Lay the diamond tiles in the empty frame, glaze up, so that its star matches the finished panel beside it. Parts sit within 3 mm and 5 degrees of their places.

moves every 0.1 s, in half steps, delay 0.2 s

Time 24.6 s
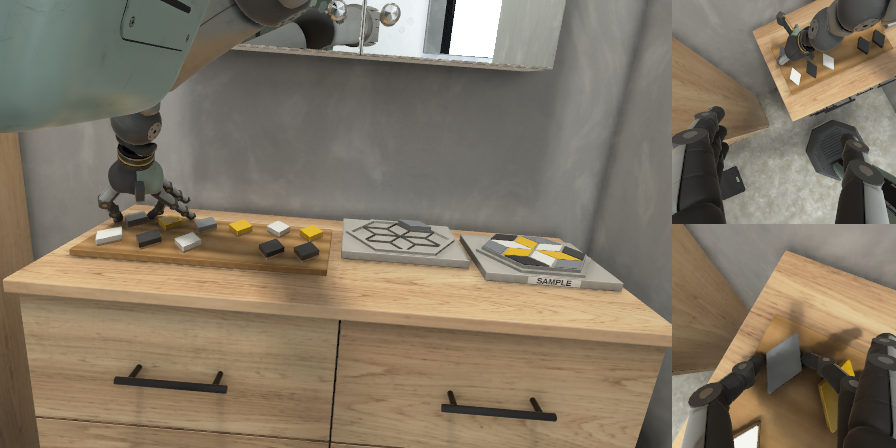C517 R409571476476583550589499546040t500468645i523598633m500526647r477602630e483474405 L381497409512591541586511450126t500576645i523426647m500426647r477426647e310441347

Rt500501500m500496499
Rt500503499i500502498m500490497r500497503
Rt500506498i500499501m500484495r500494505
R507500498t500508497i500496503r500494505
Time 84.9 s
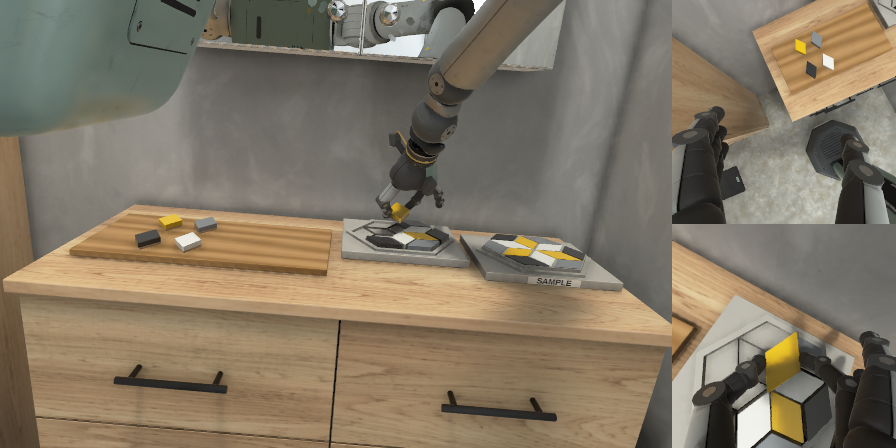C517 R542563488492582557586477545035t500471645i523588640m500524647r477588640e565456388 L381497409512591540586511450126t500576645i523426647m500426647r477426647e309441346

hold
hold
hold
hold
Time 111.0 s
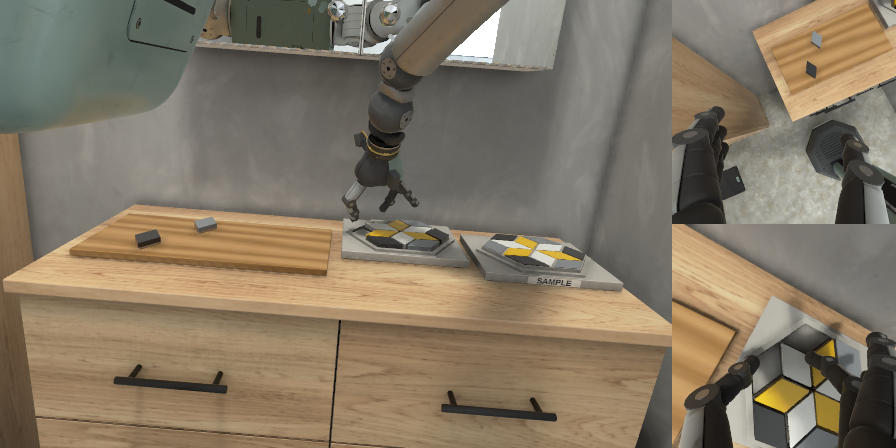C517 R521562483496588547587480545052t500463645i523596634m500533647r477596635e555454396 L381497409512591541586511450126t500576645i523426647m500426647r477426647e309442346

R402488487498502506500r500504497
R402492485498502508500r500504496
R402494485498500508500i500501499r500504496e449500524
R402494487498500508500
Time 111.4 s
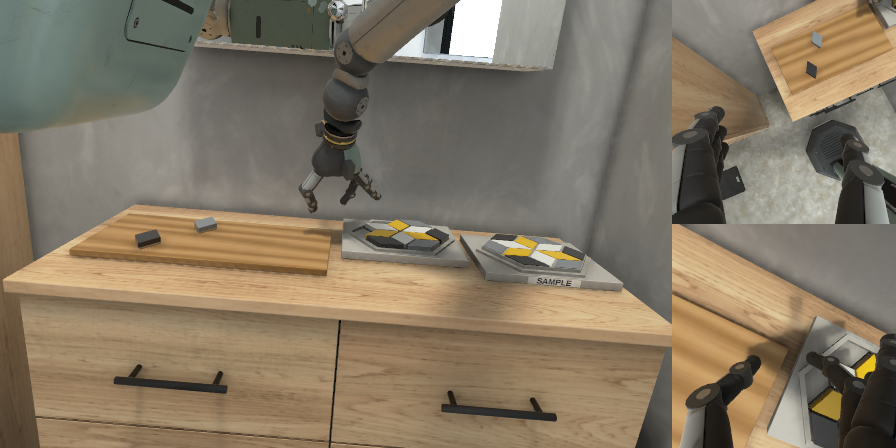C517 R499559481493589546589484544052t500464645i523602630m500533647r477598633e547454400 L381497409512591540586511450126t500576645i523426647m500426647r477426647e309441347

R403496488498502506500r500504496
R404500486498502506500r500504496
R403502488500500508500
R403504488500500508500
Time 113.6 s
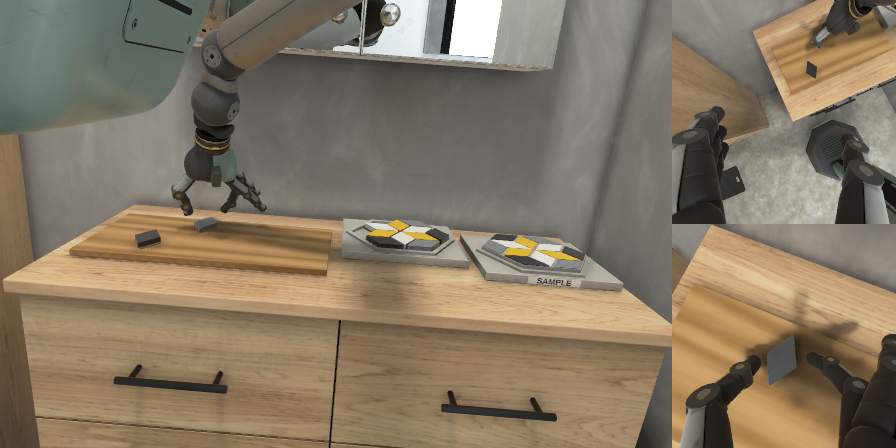C517 R445567475483589543591498541052t500464645i523602629m500533647r477603629e513464409 L381497409512591541586511450126t500576645i523426647m500426647r477426647e309442347

R503520497m500497499r500499501
R502512499t500505499i500497502m500491498r500497503
Rt500502500i500501500m500499500r500499500
Rt500503500i500500501m500496500r500499501
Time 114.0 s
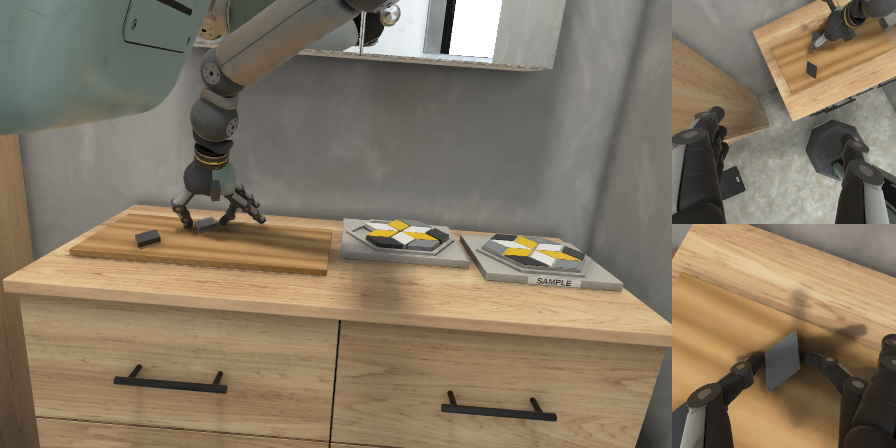C517 R445571474483588543591498541047t500466645i523602630m500530646r477603629e512467409 L381497409512591541586510450126t500576645i523426647m500426647r477426647e309442347

Rt500501501i500502499m500503501r500501499
Rm500499500r500502498
Rt500504500m500496500
Rt500508500m500492500
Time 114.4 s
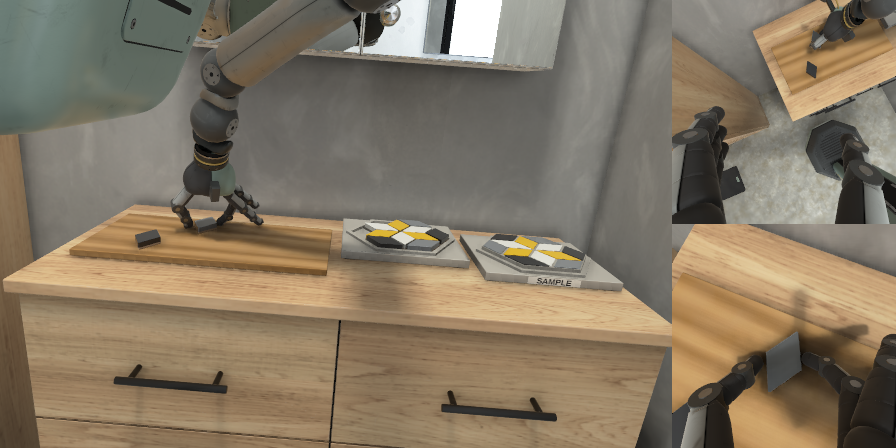C517 R444571474482588543591498541045t500467645i523602629m500529647r477601631e512467409 L381497409512591541586511450126t500576645i523426647m500426647r477426647e309442347

Rt500511500m500490500
Rt500512500m500495500
Rt500502499m500497499
Rt500504498i500499501m500491497r500501499
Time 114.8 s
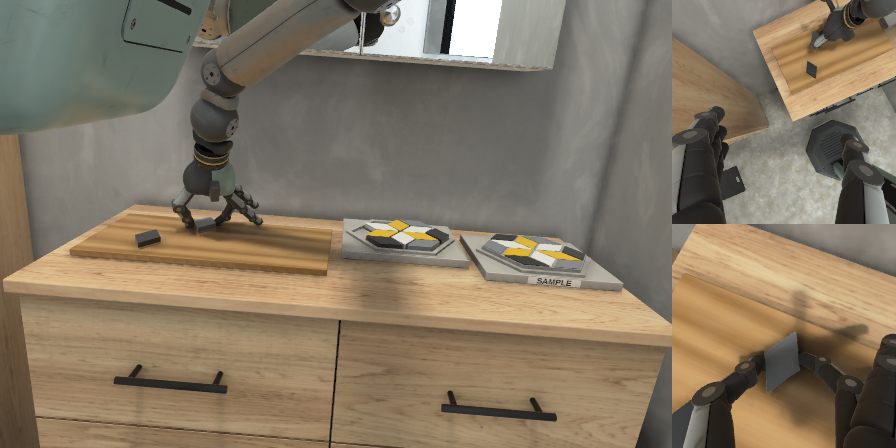C517 R444571474482588543591498541036t500471646i523602629m500525648r477600632e512467409 L381497409512591541586510450126t500576645i523426647m500426647r477426647e309442347

Rt500506497i500495504m500485495r500498502
R505500497t500508497i500493506r500495504
R505486497t500510498i500493505m500486496r500493505
R507468496i500494505m500487496r500493505
R526458497504500499500t500507499i500494505m500491498r500494504
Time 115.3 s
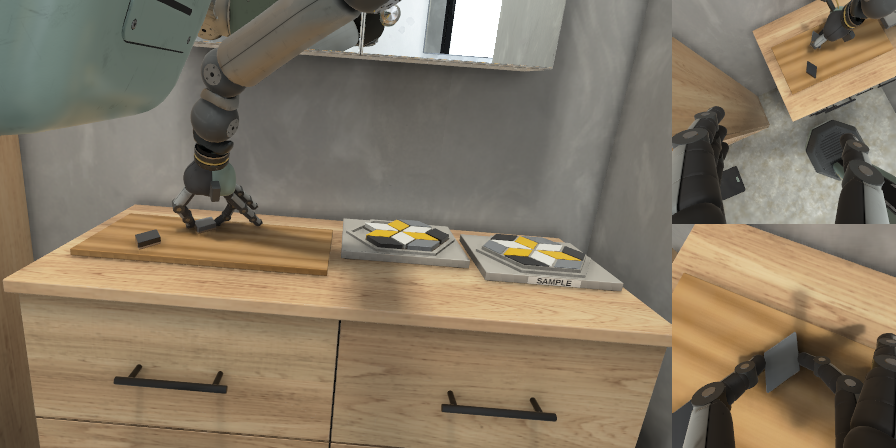C517 R445571474483589543591498541035t500470645i523598634m500523646r477596635e513467409 L381497409512591540586510450126t500576645i523426647m500426647r477426647e309442347

R552464499507500498500t500504499i500493504m500494498r500495503
R582470499509498498500i500498501m500493498r500497502
R598474500511498499500i500499500m500493498
R604478502511498499500i500498501r500499500
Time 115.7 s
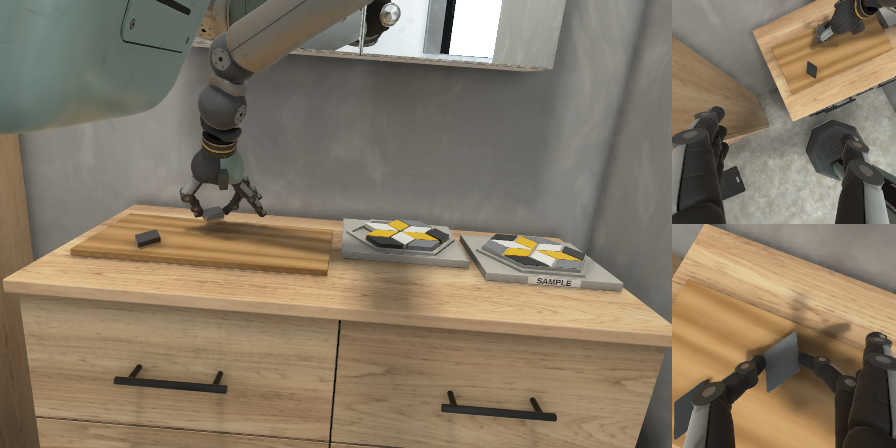C517 R452564475484587546591495541035t500470645i523589639m500524647r477589640e524460408 L381497409512591541586510450126t500576645i523426647m500426647r477426647e309442347

R604484500511498499500r500500499
R604486500513498498500i500498501
R604492500513498498500
R606492503511498497500e575492460
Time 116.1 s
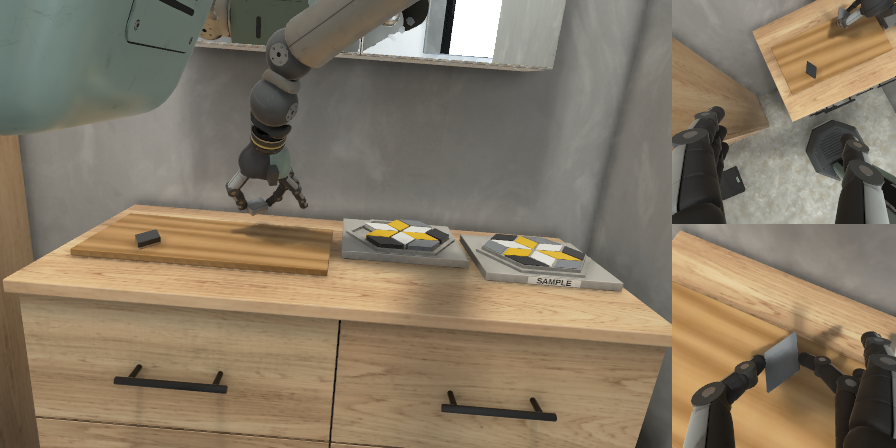C517 R475560475484583553590491542036t500470645i523588640m500524647r477587640e543457402 L381497409512591540586510450126t500576645i523426647m500426647r477426647e309442346

R604496502511496499500e568496460
R604498500513498500500e568498454
R604500500513498500500
R598504500513498498500
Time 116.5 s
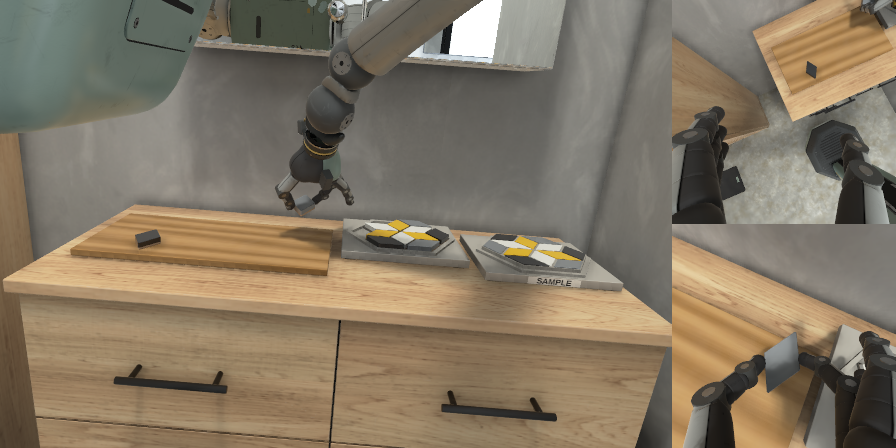C517 R498559476484578560589485543036t500470645i523587640m500524647r477588639e560455393 L381497409512591540586510450126t500576645i523426647m500426647r477426647e309442346

R588508499511498497500
R571510500509498498500
R552510501508498500500e515504486
R526514497e497498503
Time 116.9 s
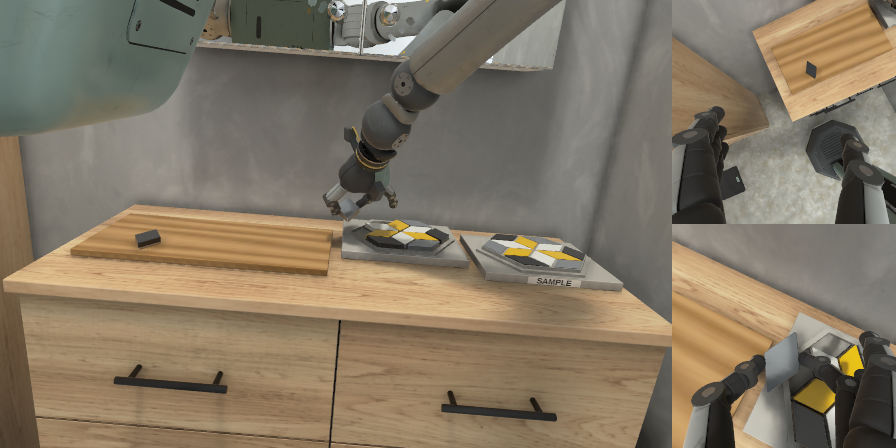C517 R517560477484573566588481543036t500470645i523587640m500524647r477588639e569457385 L382497409512591541586511450126t500576645i523426647m500426647r477426647e309442346

R505514497
R498510499
hold
hold
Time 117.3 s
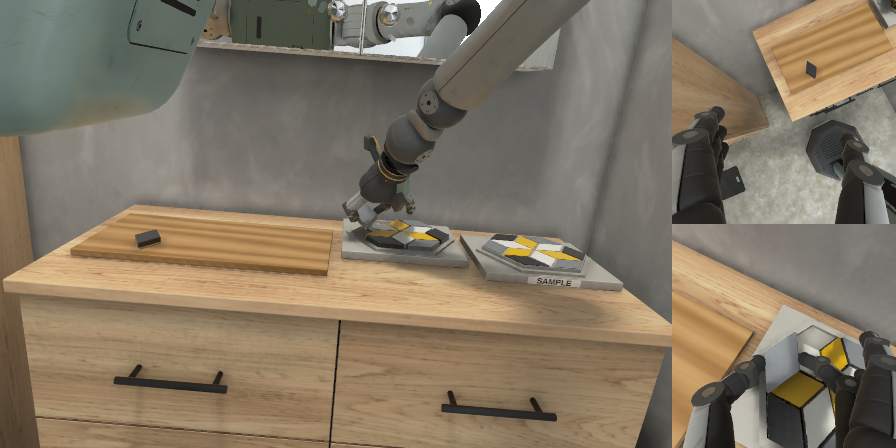C517 R524563477483571568588479543036t500470645i523587640m500524647r477588639e570458384 L381497409512591540586511450126t500576645i523426647m500426647r477426647e309442347

hold
R501500498500502500500
R499504502501504498500
R499510502
R498514501
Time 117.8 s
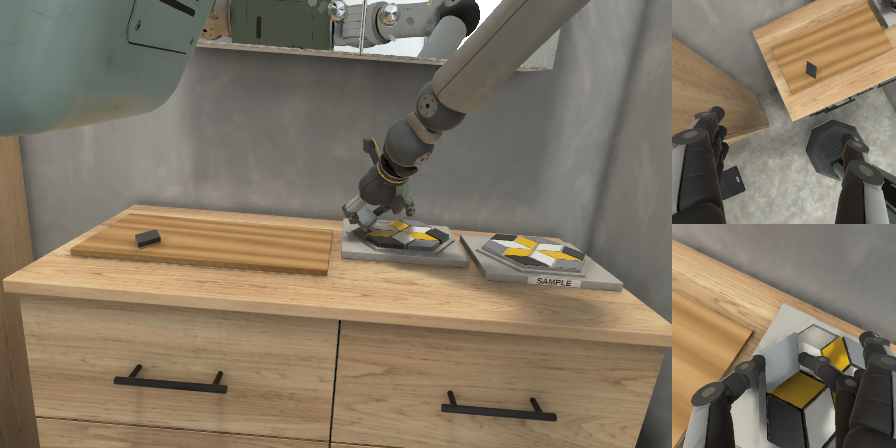C517 R524564477484571568588479542036t500470645i523587640m500524647r477588639e569458384 L381497409512591541586511450126t500576645i523426647m500426647r477426647e309442347

R498514499
R501510498
R502504494
R499500489
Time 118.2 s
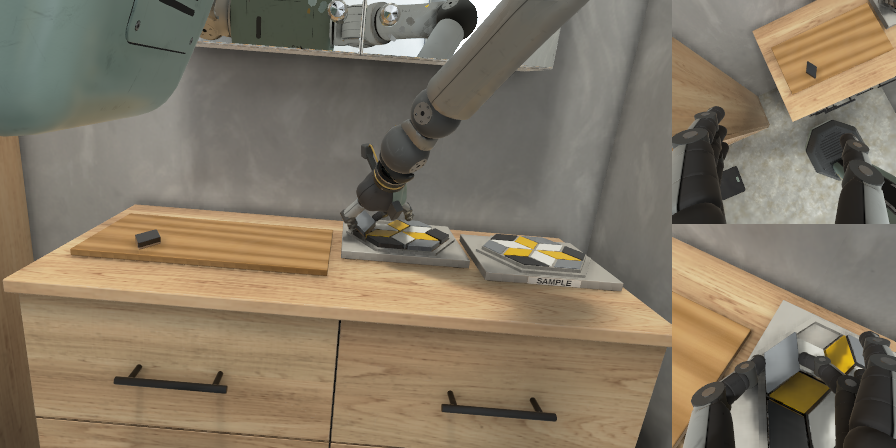C517 R523567478485571569588479541036t500470645i523587640m500524647r477588639e568460386 L381497409512591540586511450126t500576645i523426647m500426647r477426647e309442347

R499498489
hold
hold
hold
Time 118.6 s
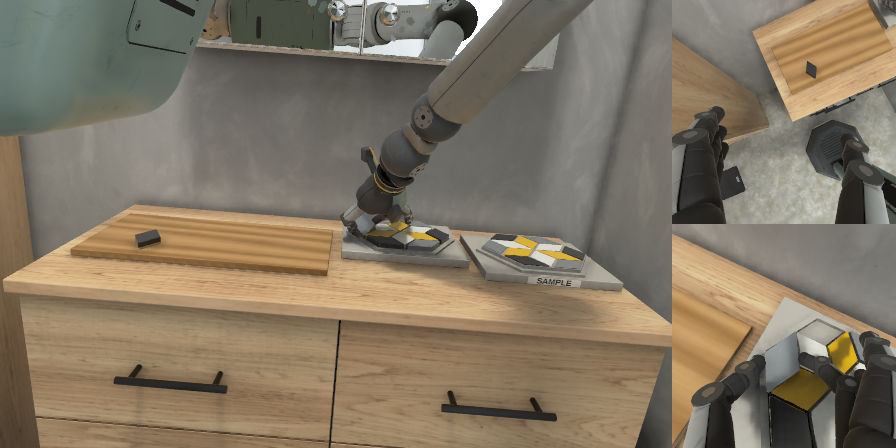C517 R523567477485571569589479541036t500470645i523587640m500524647r477588639e569460385 L381497409512591541586511450126t500576645i523426647m500426647r477426647e309442346

hold
hold
hold
R499500496
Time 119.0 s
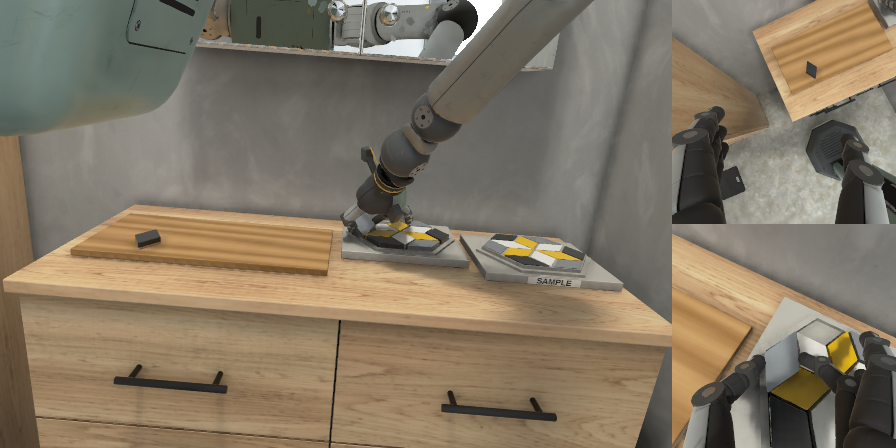C517 R523567477485571569588479541036t500470645i523587640m500524647r477588639e569460385 L381497409512591540586511450126t500576645i523426647m500426647r477426647e309442347

hold
Rr500500501
Rt500505499i500499501m500491497r500498502
Rt500503500m500495499r500499501
Rt500499500i500500499m500500501r500500499
Ri500500499m500501500r500501499
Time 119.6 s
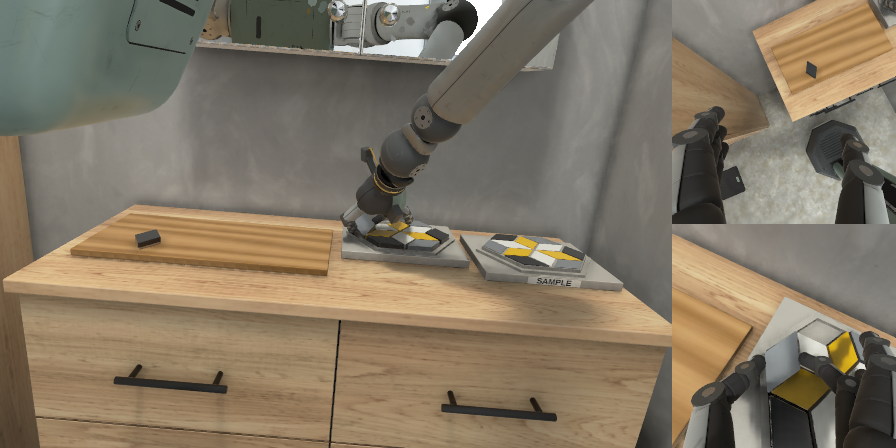C517 R523568477485571569588479541035t500470645i523587640m500524647r477588640e569460385 L381497409512591540586511450126t500576645i523426647m500426647r477426647e309442347

Rt500499500i500501499r500501499
Rt500499500i500501500m500500499
Rt500496500i500505497m500506500r500505497
Rt500497500i500508495r500509494
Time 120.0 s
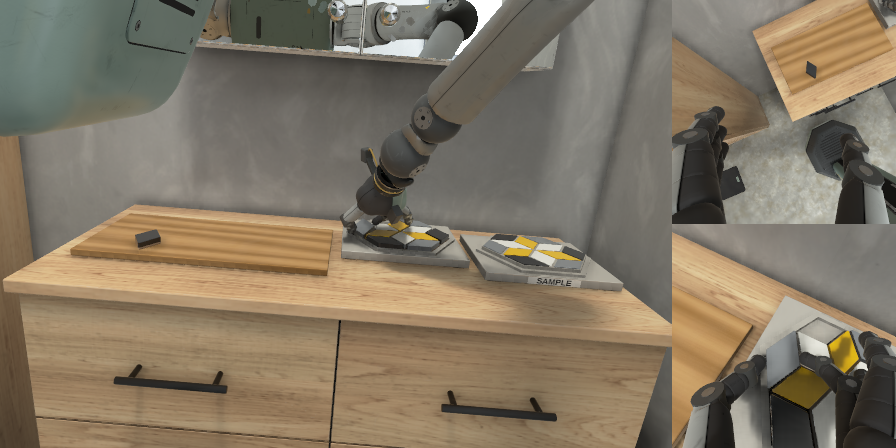C517 R523568476485571569588479542037t500470645i523587640m500525647r477588639e569460385 L381497409512591541586511450126t500576645i523426647m500426647r477426647e309442347

Rt500498500i500510493r500510493
Rt500501500i500509494m500502500r500509493
Rt500501500i500507494r500507495
R501490498i500505496
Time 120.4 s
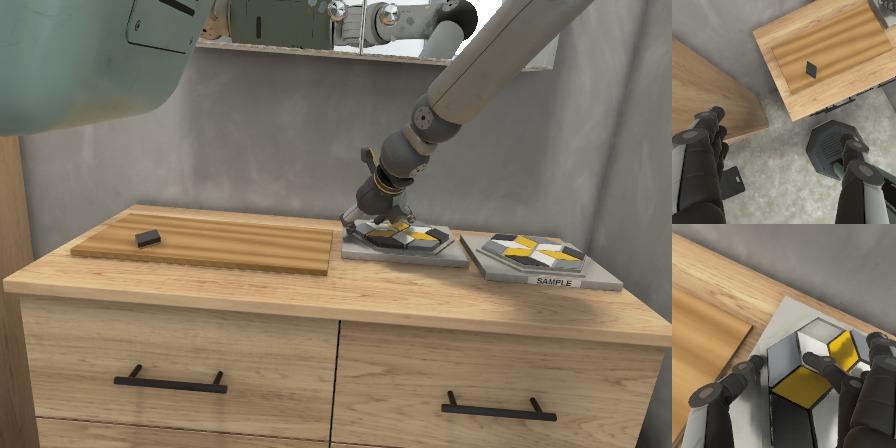C517 R523568476485571569588479541045t500467645i523596635m500530647r477597634e569460385 L381497409512591541586511450126t500576645i523426647m500426647r477426647e309442347

R501476498
R485468493499500502500t500497500m500503500r500501499
R460470486m500504500e500494500
R437476481497500503500e494504507
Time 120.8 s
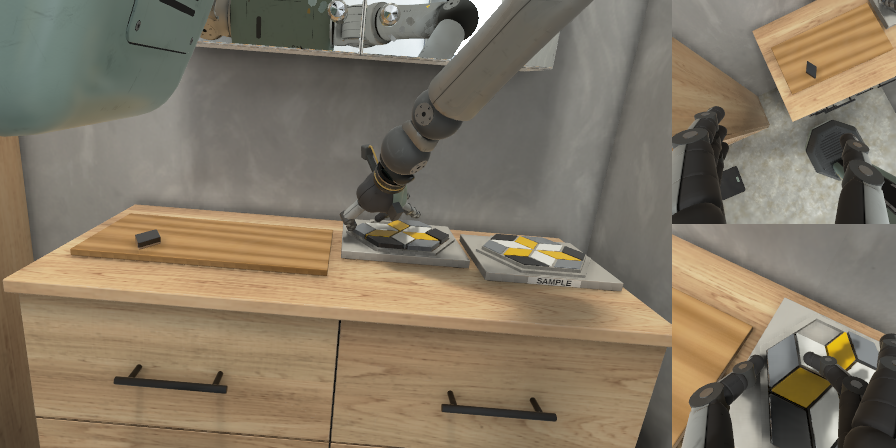C517 R523565476485571569588479541045t500468645i523602630m500530647r477602629e570458384 L381497409512591540586511450126t500576645i523426647m500426647r477426647e309442347

R416482475497500503500t500498500e482506518
R404484471497500503500e469498528
R400488470496500505500
R402490471496500505500
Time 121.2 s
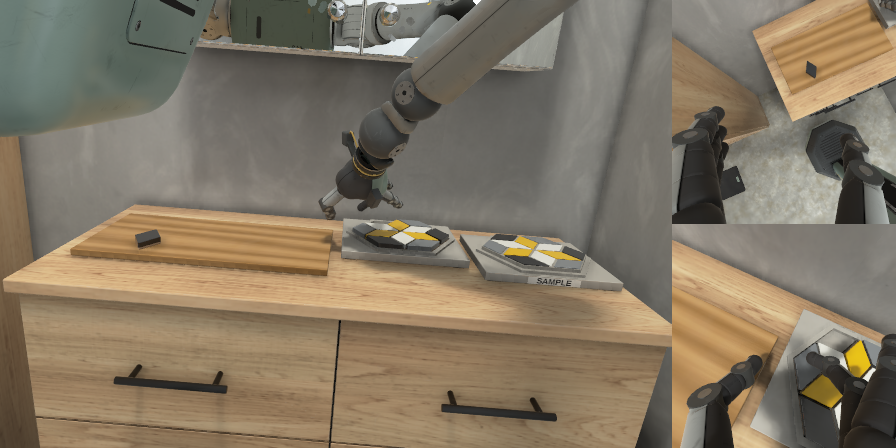C517 R508560472483572567589482542051t500465645i523602629m500534647r477603629e566458387 L381497409512591540586511450126t500576645i523426647m500426647r477426647e309442347

R402494471495498503500
R402494471495498503500
R402496471496500505500
R403498469496500505500
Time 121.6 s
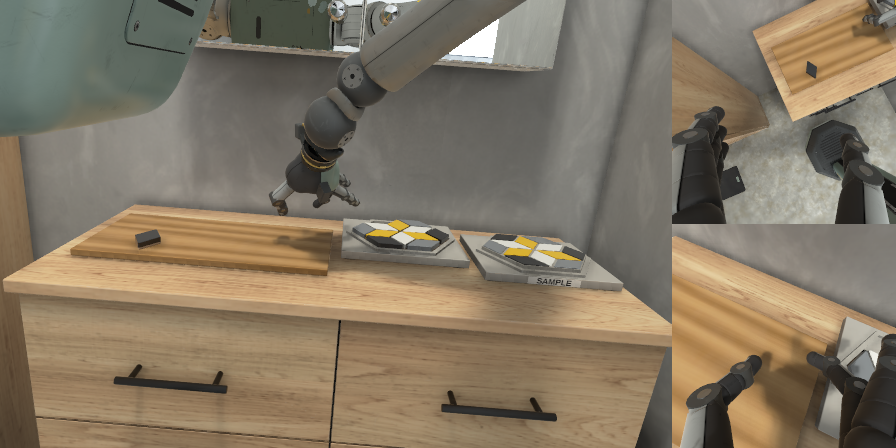C517 R486559466480574565589486543051t500465645i523602629m500534647r477603629e556459395 L381497409512591540586511450126t500576645i523426647m500426647r477426647e309442347

R402500471497500503500
R402502471497500503500
R403504469496500505500e424514531
R404504471496500505500
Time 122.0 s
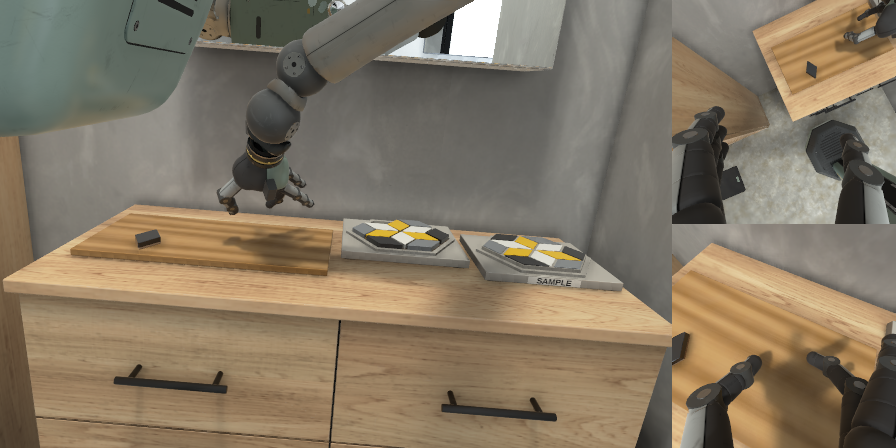C517 R464558460478575563590490543051t500465645i523602629m500534647r477603629e541462403 L381497409512591541586511450126t500576645i523426647m500426647r477426647e309442347

R404508471494498505500
R408510472
R414512472497500503500
R430514477496500505500
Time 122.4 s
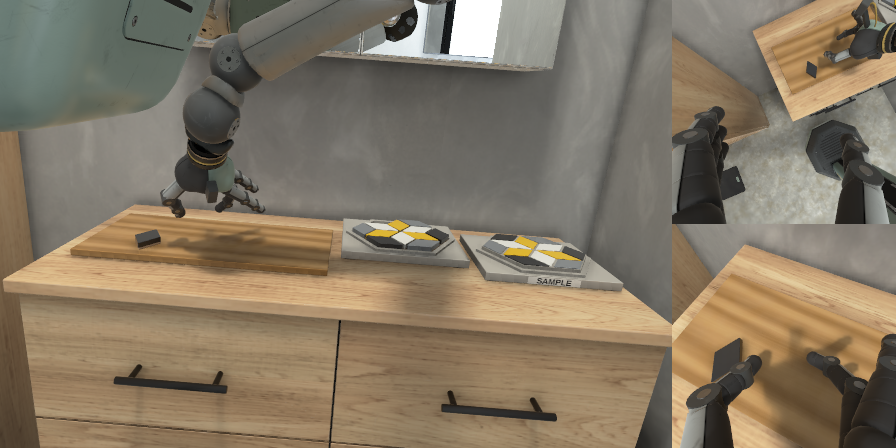C517 R442560453475576560590494544051t500465645i523602629m500534647r477603629e524466408 L381497409512591540586510450126t500576645i523426647m500426647r477426647e309441347

R447514482
R468508488499500502500
hold
R501498498
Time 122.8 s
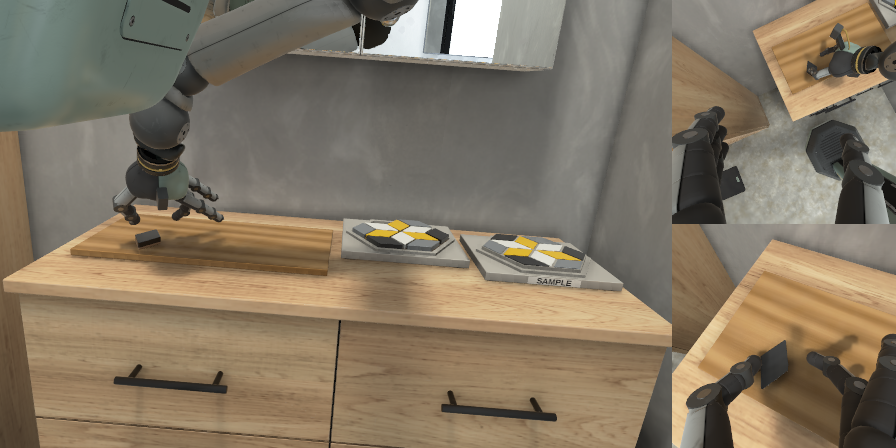C517 R427564449474577559590497544051t500465645i523602629m500534647r477603629e514470409 L381497409512591540586510450126t500576645i523426647m500426647r477426647e309441347

hold
hold
hold
hold
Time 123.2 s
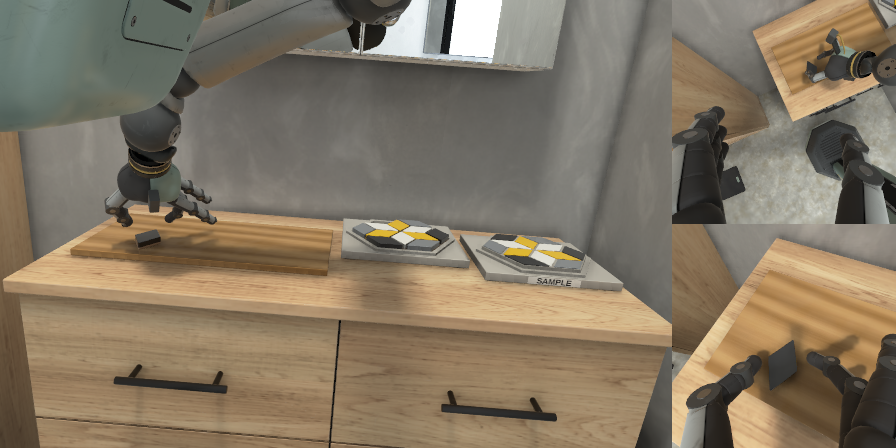C517 R426564449473577559590497544051t500465645i523602629m500534647r477603629e513471409 L381497409512591541586511450126t500576645i523426647m500426647r477426647e309441347

R502498499
R504498499
hold
R502498499
hold
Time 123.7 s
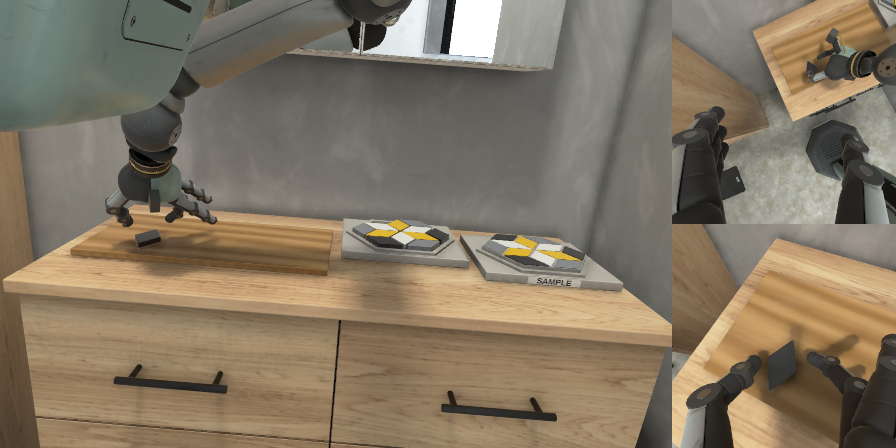C517 R427564449473577559590497544051t500465645i523602629m500534647r477603629e514470409 L381497409512591540586510450126t500576645i523426647m500426647r477426647e309441347

R501500498
R499512498500498500500
R499524496500496500500
R499530496
R501528496t500502500m500498500
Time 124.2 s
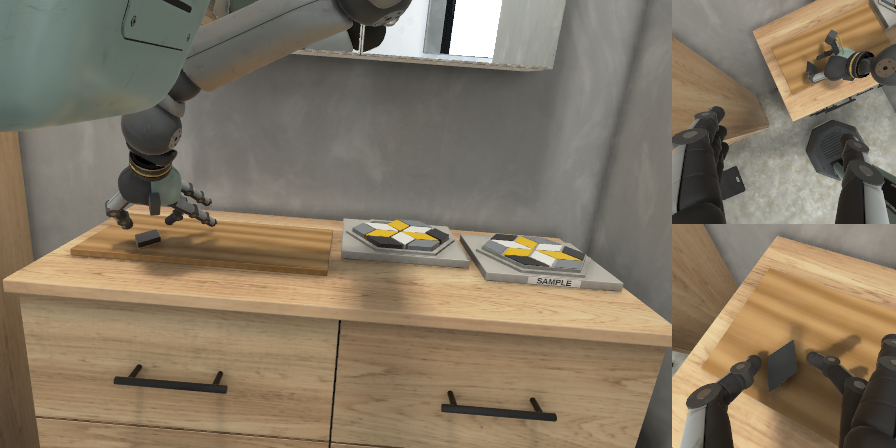C517 R426567449473577558589497545051t500465645i523602629m500534647r477603629e513472409 L381497409512591541586510450126t500576645i523426647m500426647r477426647e309441347

R501520498m500496499r500499501
R502512499t500505499i500497503m500491498r500496503
Rt500501500i500501500m500499500r500499500
Rt500504500i500499500m500496500r500499500
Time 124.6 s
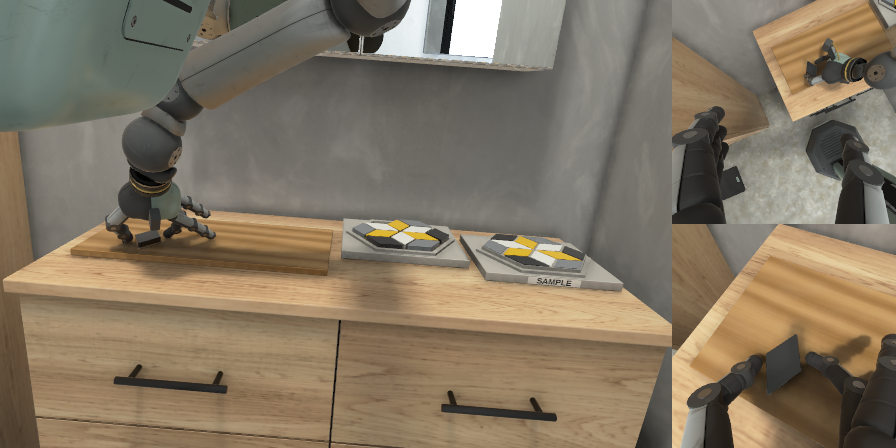C517 R426571449472576558589498546046t500467645i523602630m500530646r477602630e512474408 L381497409512591541586510450126t500576645i523426647m500426647r477426647e309441347

Rt500501501i500501499m500503501r500503498
Rm500499500
Rt500504500m500496500
Rt500508500m500492500
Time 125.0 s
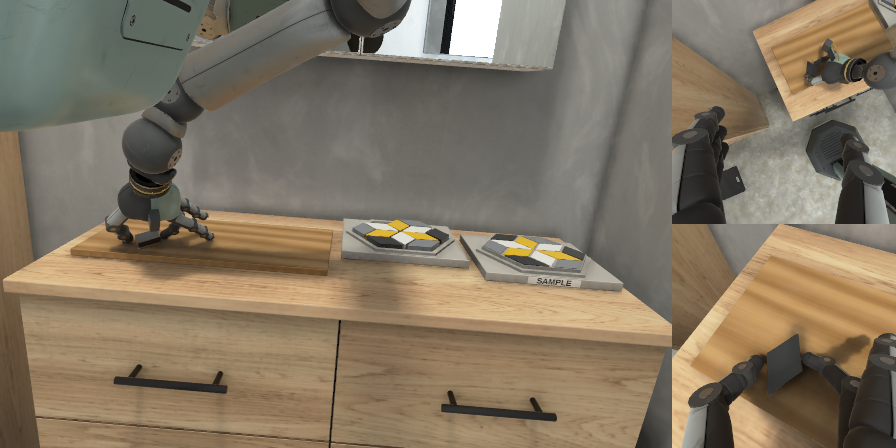C517 R426571449472576558589498546044t500467645i523600632m500529646r477603629e512474408 L381497409512591541586511450126t500576645i523426647m500426647r477426647e309441347

Rt500511500m500490500
Rt500512500m500496500
Rt500502499
R506504500t500504498i500500499m500491497r500498502
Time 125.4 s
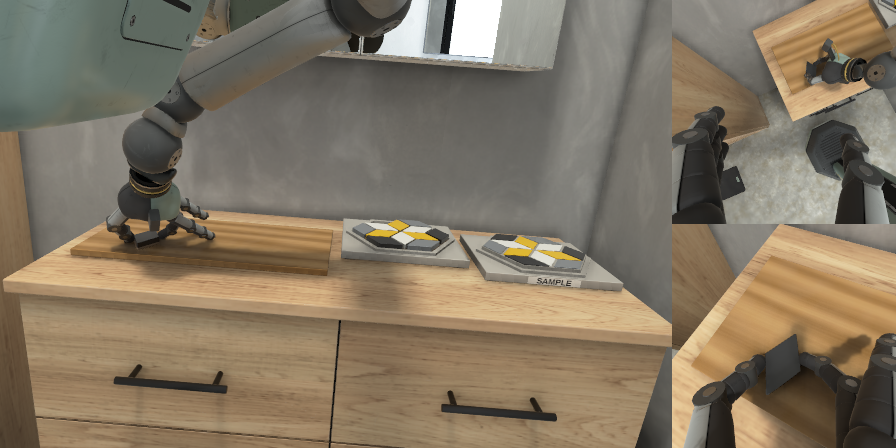C517 R425571449472576558589498546036t500472646i523600631m500525647r477603629e512474408 L381497409512591541586510450126t500576645i523426647m500426647r477426647e309441347

Rt500506497i500496503m500485495r500494505
R504500499t500508497i500493505r500492506
R505486497t500510498i500494505r500493506
R507468498i500496503r500494505
R527462508502506501500t500509498m500490497r500493505
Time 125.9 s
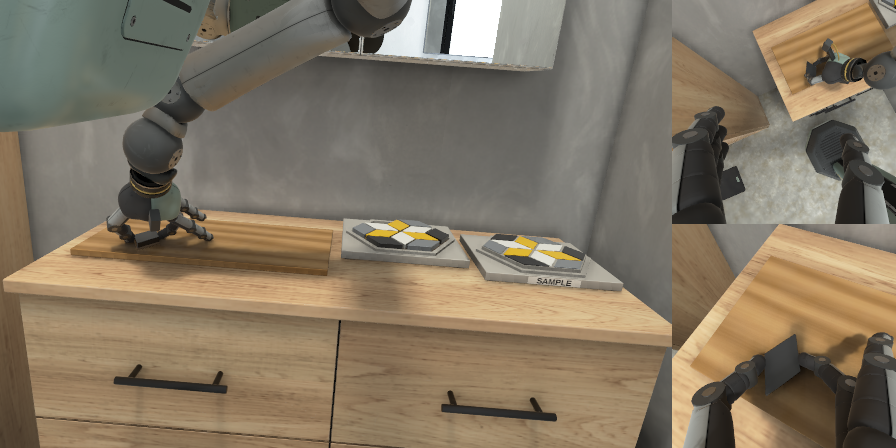C517 R426571449472577558589498546035t500470645i523592638m500523646r477596634e512474409 L381497409512591540586510450126t500576645i523426647m500426647r477426647e309441347

R551470519504514499500t500506499m500494499r500494504
R575474529507520498500m500492498r500498502
R588476535509524498500t500507498m500490497r500497502
R595480537509528498500t500504499i500501499m500494498r500498501
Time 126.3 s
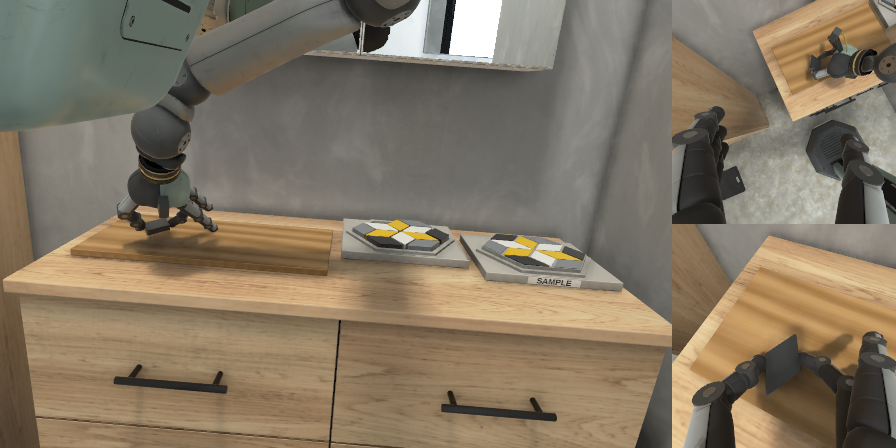C517 R433565452477575561592496539035t500471645i523590639m500524646r477589639e519470408 L381497409512591541586510450126t500576645i523426647m500426647r477426647e309441347

R595486537507528496500i500502498r500502499
R595488539507526496500i500503498r500506495
R595488539508526494500i500501499r500508494
R595490539508528494500i500499501
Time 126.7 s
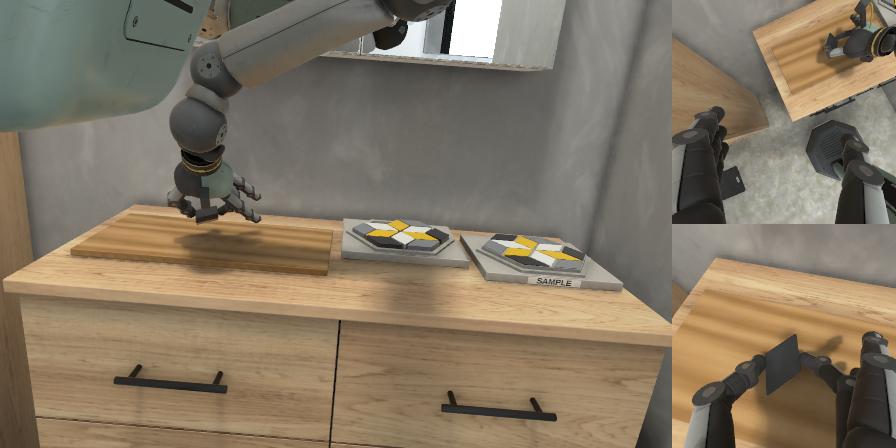C517 R454561461491572569598493520036t500471645i523591639m500524646r477586642e529469407 L381497409512591541586510450126t500576645i523426647m500426647r477426647e309441347

R595492539507528496500i500500499r500506496
R595494539508528494500i500500499
R597496540508526494500
R595496539506526493500t500505499i500497502m500492498
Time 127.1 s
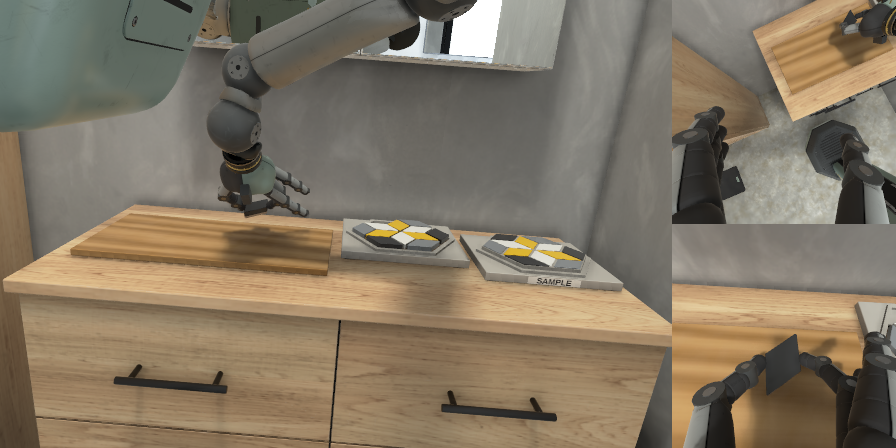C517 R475559470509568573599488499036t500471645i523591638m500524646r477590639e535469405 L381497409512591541586510450126t500576645i523426647m500426647r477426647e309441346

R595496539506528493500t500504499m500493498
R595498539506528493500t500505499
R595500539506526493500t500504499
R597500540506526493500
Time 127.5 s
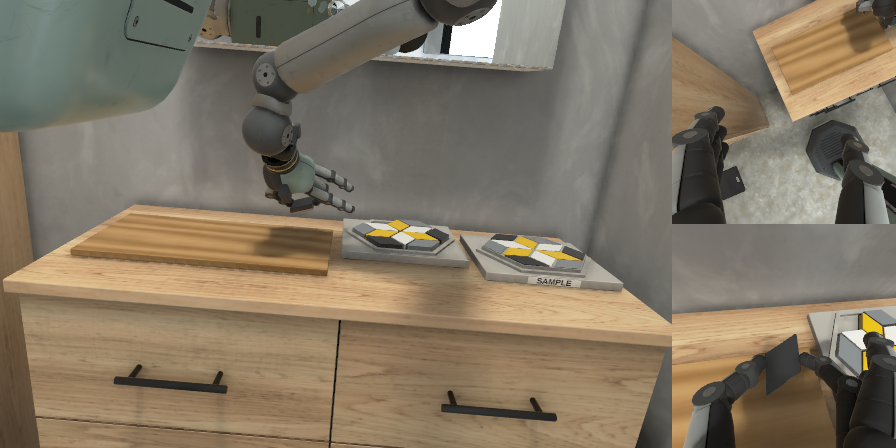C517 R497559479527563573596484478036t500471645i523589639m500524646r477594637e538470404 L381497409512591541586511450126t500576645i523426647m500426647r477426647e309441346

R595502539507528492500
R587504537505528491500
R578506532504526493500t500506499i500498501m500491498r500499500
R563506525504522495500t500507499i500496502m500490498r500498501
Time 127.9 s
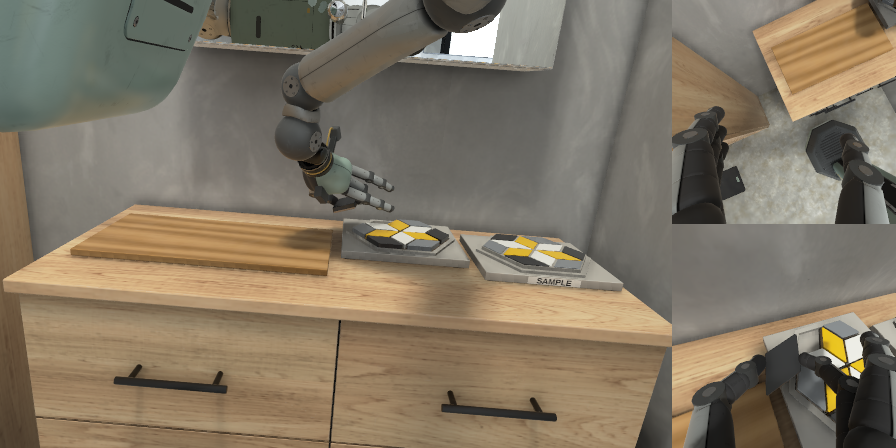C517 R518559488545558568589480458036t500471645i523588640m500524646r477594636e537473404 L381497409512591541586511450126t500576645i523426647m500426647r477426647e309441346

R545508518502516494500t500508498i500495503m500489497r500497502
R525512507t500507499i500494503m500490498r500493504
R508516500t500504499i500497501m500494498r500494504
Ri500501499r500497502
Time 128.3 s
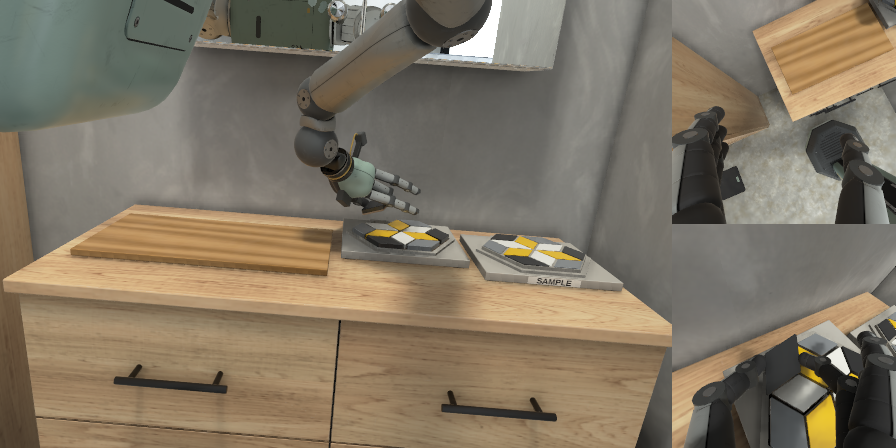C517 R530561494557555561581477445035t500471645i523584642m500524646r477592638e533477404 L381497409512591540586511450126t500576645i523426647m500426647r477426647e309441346

Ri500504498r500499501
R501498498i500505498r500501499
hold
hold
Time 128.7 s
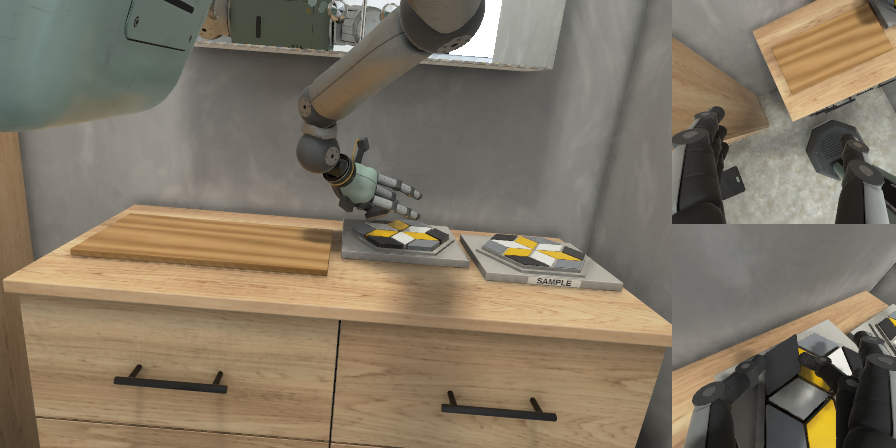C517 R531563494557555561581477445036t500471645i523586641m500524646r477587641e533478404 L381497409512591541586511450126t500576645i523426647m500426647r477426647e309441346

R501502496502500499500
R501506496i500501499
R502512499502500499500
R504514499
R502514499
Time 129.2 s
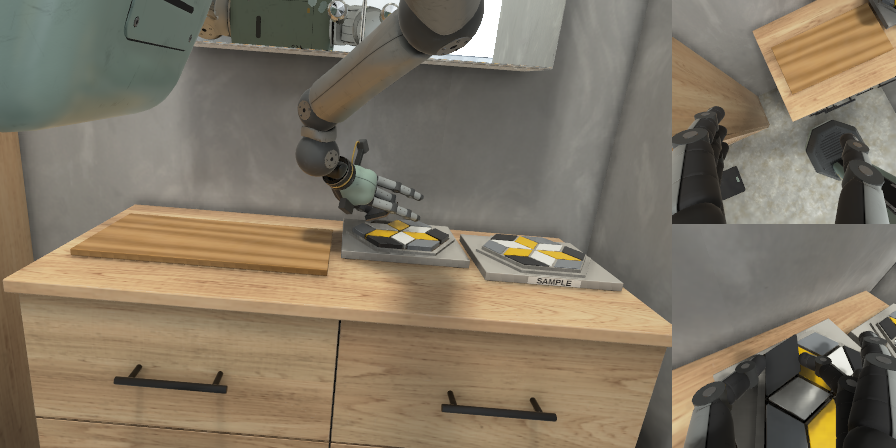C517 R531565494557554562580477445036t500471645i523587641m500524646r477588640e532479404 L381497409512591540586511450126t500576645i523426647m500426647r477426647e309441346

R501512498
R497506495
R494500492
hold
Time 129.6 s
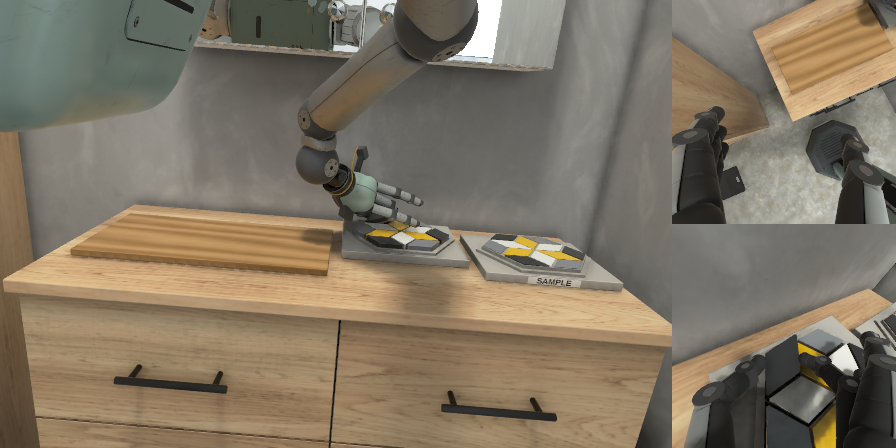C517 R531568494558553562580477445036t500471645i523588640m500524646r477588640e531481404 L381497409512591540586511450126t500576645i523426647m500426647r477426647e309441346

hold
Rt500505499i500499500m500492498r500499500
Rt500506499i500497502m500490498r500497501
Rt500505499m500492498
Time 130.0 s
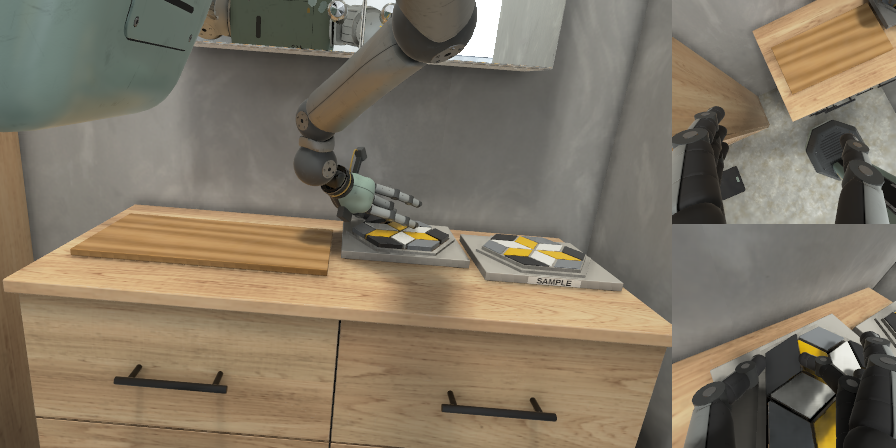C517 R530568493558553562580477445036t500471645i523588640m500524646r477588640e531481404 L381497409512591541586511450126t500576645i523426647m500426647r477426647e309441346

Rt500502500i500500501m500498500r500501500
Rt500499500i500502499m500501500
Rr500502499
Rt500499500m500501500
